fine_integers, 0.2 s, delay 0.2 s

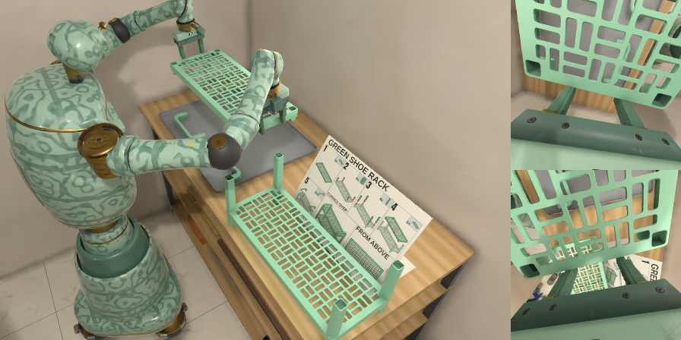R 563 -293 1108, 10 -2 -99, 99 3 10, 70. L 550 259 1109, 10 2 -100, -100 -2 -10, 70. Base. Camera 6 -1102 1825, 38 63 -68, 85 -53 -1
56275,-29296,110806,21330,21848,778,7023,55043,25881,110883,-21882,21391,-862,6970,0,0,0

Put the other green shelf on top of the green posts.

56171,-27942,110841,21596,21895,963,7020,54920,24537,110970,-22009,21482,-1127,6972,-1219,-1286,1
